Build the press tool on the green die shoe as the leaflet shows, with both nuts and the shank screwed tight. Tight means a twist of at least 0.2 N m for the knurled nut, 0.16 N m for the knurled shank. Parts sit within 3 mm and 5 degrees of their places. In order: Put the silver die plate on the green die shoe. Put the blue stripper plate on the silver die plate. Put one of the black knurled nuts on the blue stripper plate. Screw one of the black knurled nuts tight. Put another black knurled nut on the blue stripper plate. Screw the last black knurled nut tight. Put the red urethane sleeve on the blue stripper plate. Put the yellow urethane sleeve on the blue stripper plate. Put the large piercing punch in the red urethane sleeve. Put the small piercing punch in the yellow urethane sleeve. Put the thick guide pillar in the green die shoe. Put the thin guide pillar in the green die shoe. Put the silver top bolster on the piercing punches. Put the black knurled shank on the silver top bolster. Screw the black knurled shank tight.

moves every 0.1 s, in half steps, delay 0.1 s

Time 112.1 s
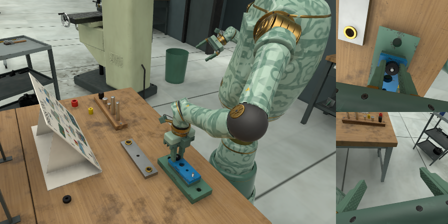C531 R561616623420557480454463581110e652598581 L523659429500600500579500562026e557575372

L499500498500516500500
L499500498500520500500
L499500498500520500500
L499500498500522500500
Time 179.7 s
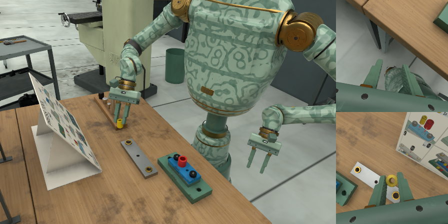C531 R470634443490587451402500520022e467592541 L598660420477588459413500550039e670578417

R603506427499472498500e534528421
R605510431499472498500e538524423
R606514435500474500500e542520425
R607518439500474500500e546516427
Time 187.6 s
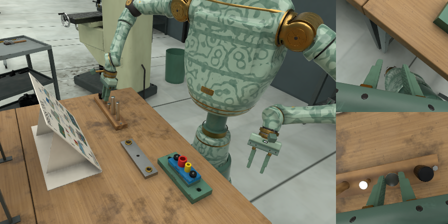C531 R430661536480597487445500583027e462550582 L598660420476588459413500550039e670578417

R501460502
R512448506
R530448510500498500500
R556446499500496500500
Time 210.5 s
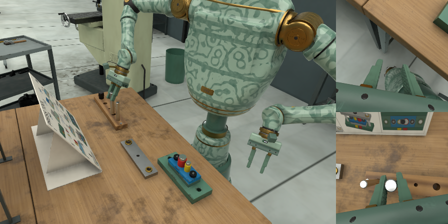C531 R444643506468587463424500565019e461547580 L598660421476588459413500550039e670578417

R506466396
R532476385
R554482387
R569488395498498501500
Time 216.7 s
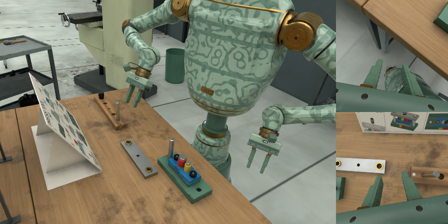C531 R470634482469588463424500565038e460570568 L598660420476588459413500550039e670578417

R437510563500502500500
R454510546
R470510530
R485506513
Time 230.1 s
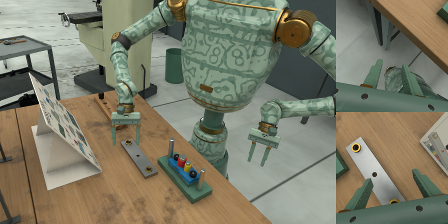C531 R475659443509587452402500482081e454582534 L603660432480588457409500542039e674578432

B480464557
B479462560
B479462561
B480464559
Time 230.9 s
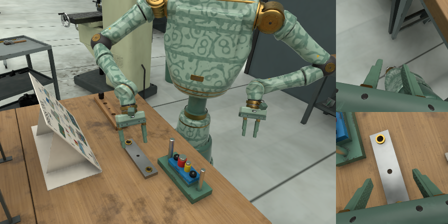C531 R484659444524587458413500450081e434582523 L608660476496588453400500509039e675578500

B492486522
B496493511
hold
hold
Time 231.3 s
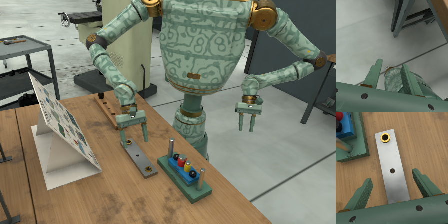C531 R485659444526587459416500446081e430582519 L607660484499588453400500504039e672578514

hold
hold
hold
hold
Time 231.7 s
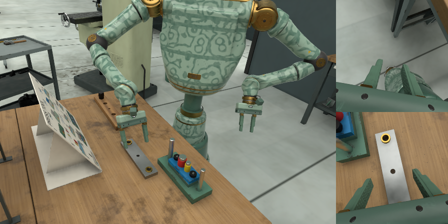C531 R485659444526587459416500446081e430582520 L607660483498588453400500504039e672578514

R508512487500500500489
R514526478
R514536478500498500500
R508542484
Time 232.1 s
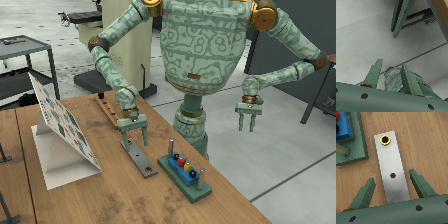C531 R487663441527587459416500445070e432584517 L607660483498588453400500504039e672578514

R504536492
R502526499
R498518501
R498514501
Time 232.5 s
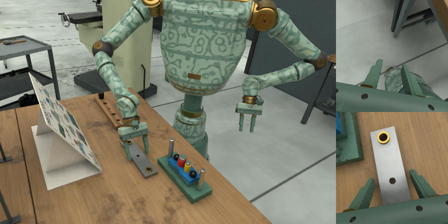C531 R488670440527587460417500445070e437587515 L607660483498588453400500504039e672578514

R501508502
hold
R500500500
hold
R500500500500500500475
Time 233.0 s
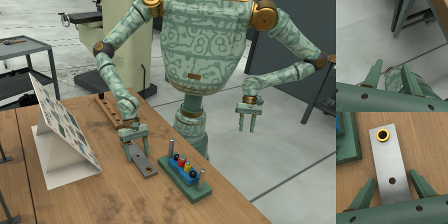C531 R488672440527587460416500445070e438588515 L607660483498588453400500504039e672578514

hold
hold
hold
R498496501
R500480500
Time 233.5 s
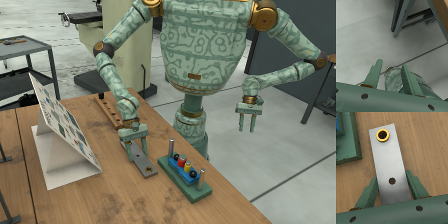C531 R488672440527587460417500445055e438588514 L607660483498588453400500504039e672578514

R503458500
R506432498
R509412499
R522400494
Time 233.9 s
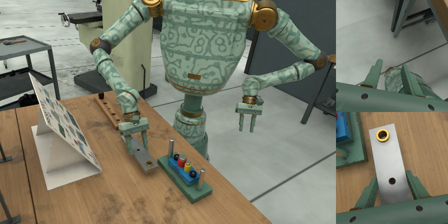C531 R488662440526588460416500445056e435585515 L607660483498588453400500504039e672578514

R539394489
R555398484
R572406480
R588422478
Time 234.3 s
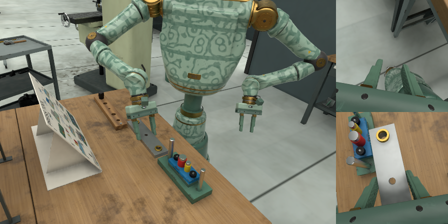C531 R497641437526588460416500445056e432578511 L607660483498588453400500504039e672578514

R598440475
R607456474
R610470474e581512441
R607488474
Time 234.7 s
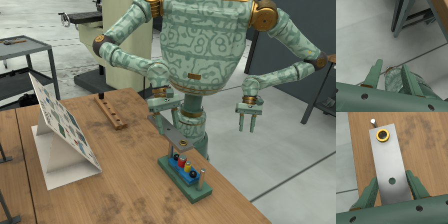C531 R519630432526588460417500445056e443577497 L607660483498588453400500504039e672578514

R604504476
R587520481
R568528485497500500500
R543528491
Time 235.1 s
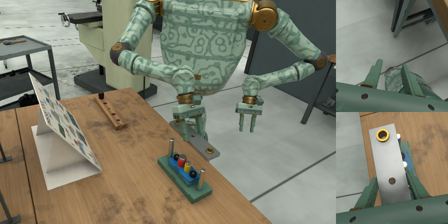C531 R540633427527588460417500445056e462581488 L607660483498588453400500504039e672578514

R522522496
R507512500
hold
hold
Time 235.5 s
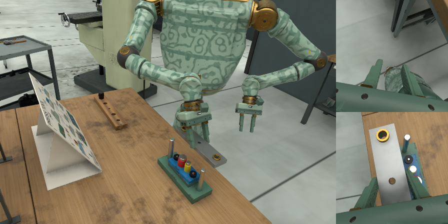C531 R545638426527588460417500445056e469583487 L607660483498588453400500504039e672578514

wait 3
R498494501
hold
hold
R500496503
hold
hold
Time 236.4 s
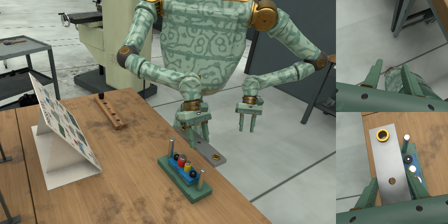C531 R545638426527588460417500445056e469583487 L607660483498588453400500504039e672578514

R501496502e508522514
Re517540527
Re524544532
R501496502e526544533
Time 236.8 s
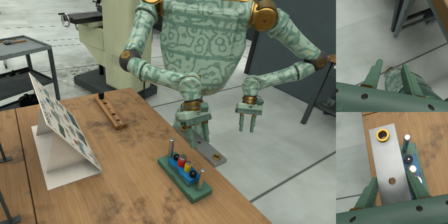C531 R545637426527588460417500445056e471587490 L607660483498588453400500504039e672578514

Re526538528
hold
hold
hold
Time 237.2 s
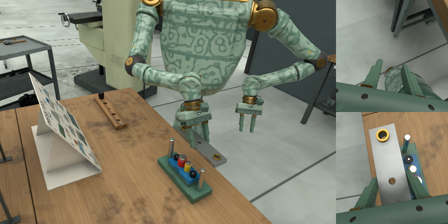C531 R545638426526588460416500445056e476594495 L607660483498588453400500504039e672578514

R483496490500498500500
R465496479
R452498471499498498500
R452500471
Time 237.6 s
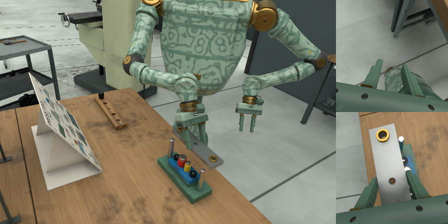C531 R540638423527588460417500444056e474593495 L607660483498588453400500504039e672578514

R465504479
R482508489500500500500
R492508496
R497510500
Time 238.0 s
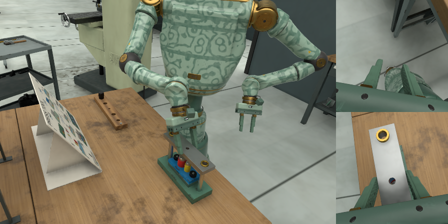C531 R534640418528587460418501443056e470592494 L607660483498588453400500504039e672578514

R500514503
R500516503
R500520503
R501522502
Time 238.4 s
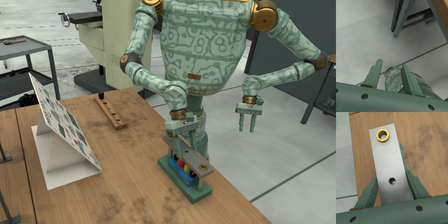C531 R533644418528587460418501443056e471593495 L607660483498588453400500504039e672578514

R500518503
R500510503
R498502501
R498498501
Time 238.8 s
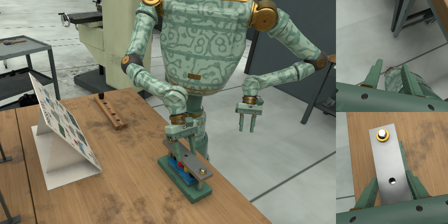C531 R534648418528587460417501444056e472594496 L607660483498588453400500504039e672578514

hold
hold
R500500500500500500512
hold
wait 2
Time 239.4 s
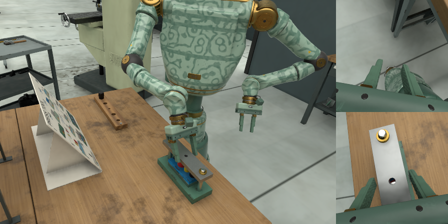C531 R534648418528587460417501444068e472593495 L607660483498588453400500504039e672578514

R500488503
R500468503e496498501
R488456514500504500500
R467458539504512502500
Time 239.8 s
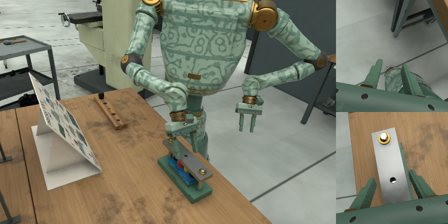C531 R533644419528587460417501444068e471593495 L607660483498588453400500504039e672578514

R444468566508520504482
R427478583509526506500
R419486593511528505500
R418492594511528505500e432512567
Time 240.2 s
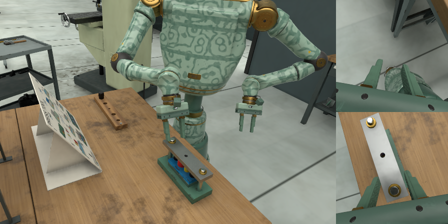C531 R520637433519590460409500458050e459595503 L607660483498588453400500504039e672578514

R416496596512528503500e436506569
R417498597512528503500e435498570
R416500598512528503500e434488573
R416500598512528503500e434480575
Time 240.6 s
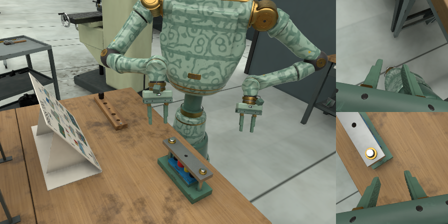C531 R502636454509593465403501477050e445596518 L607660483498588453400500504039e672578514

R416502598512528503500e436470579
R416504598511528502500e436460582
R417504600513528501500e435448584
R417506600513528501500
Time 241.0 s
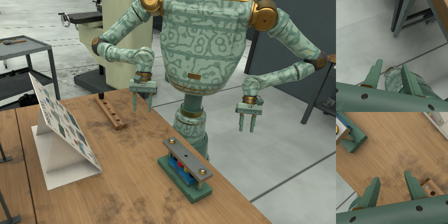C531 R484636475501596471400501498050e430590536 L607660483498588453400500504039e672578514

R419508599513528501500
R419508599513528498500
R417508597512530499500
R417508597512530499500
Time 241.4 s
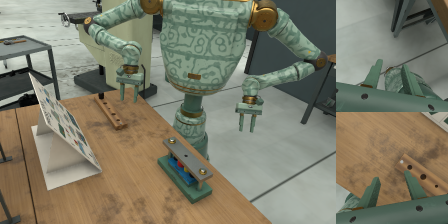C531 R466637497497598479402501519050e417572554 L607660483498588453400500504039e672578514

R419510599510528497500
R420512598512526496500
R421512595512526496500
R421514595509528496500
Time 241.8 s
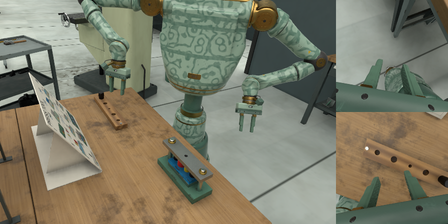C531 R449640518495599488408500540050e410541561 L607660483498588453400500504039e672578514

R423518595509528496500
R423524595511528495500
R430526588508526494500
R439528576506522495500
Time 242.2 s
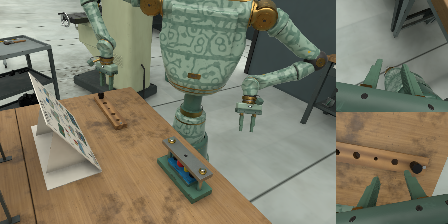C531 R432645539497600496419500558050e411524560 L607660483498588453400500504039e672578514

R454528559506518495500
R471524538505512496500
R485516521503506500500
R495506506501502502500
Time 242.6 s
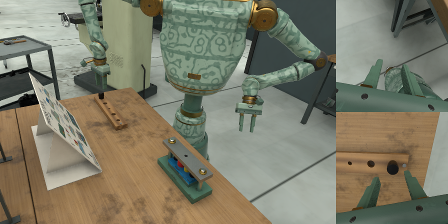C531 R423650550500600500426501567050e411524561 L607660483498588453400500504039e672578514

hold
R500500500
hold
hold
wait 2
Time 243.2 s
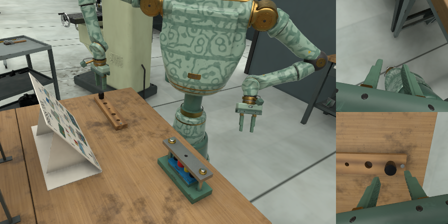C531 R423651550500600500426500568050e411525561 L607660483498588453400500504039e672578514

R500500497
hold
hold
hold
R502516499500500500493
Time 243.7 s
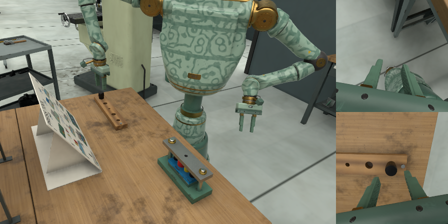C531 R423651550500600500426500568050e411525561 L607660483498588453400500504039e672578514

R500534497
R500544497
R500544497
R500534497
